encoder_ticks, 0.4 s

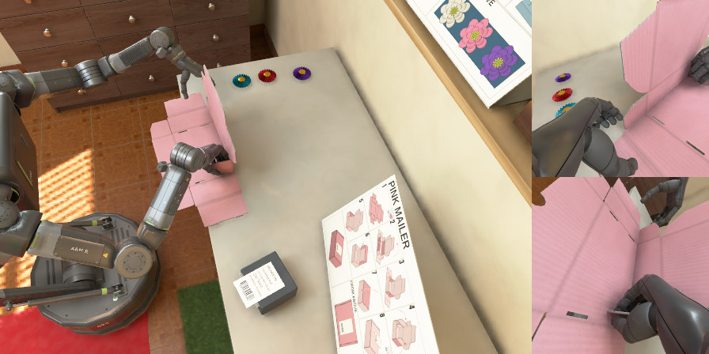R joints 63 23 -42 89 51 -78 -36, 609 -86 816, 33 -22 -92, 33 94 -10, 0, tips 15 36 123, 18 47 123, 4 49 123, -12 50 121, -27 50 109. L joints 62 32 -24 74 72 -79 3, 629 223 853, -15 -45 -88, -93 37 -3, 66, tips 15 -6 124, 21 -87 125, 4 -88 125, -12 -89 122, -27 -90 109. Torso joints 185. Base. Camera 514 -781 1878, 19 49 -85, 94 -35 1
2764,2307,1567,3063,2630,1157,1638,0,15,36,123,18,47,123,4,49,123,-12,50,121,-27,50,109,2752,2413,1777,2885,2866,1149,2083,66,15,-6,124,21,-87,125,4,-88,125,-12,-89,122,-27,-90,109,185,0,0,2048

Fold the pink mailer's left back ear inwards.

2753,2306,1560,3044,2628,1165,1631,0,19,67,109,20,37,118,4,44,121,-12,48,120,-27,50,109,2665,2443,1762,3122,2767,1176,2244,66,15,-6,124,21,-87,125,4,-88,125,-12,-89,122,-27,-90,109,184,0,0,2048
